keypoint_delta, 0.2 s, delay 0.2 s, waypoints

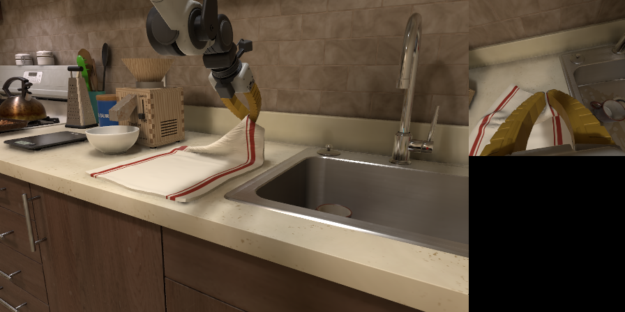R 42 120 853, 35 71 61, 87 1 -50, 4. Camera 1152, 0 25 97, 100 0 0

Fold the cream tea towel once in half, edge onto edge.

R455490431501489511509489506
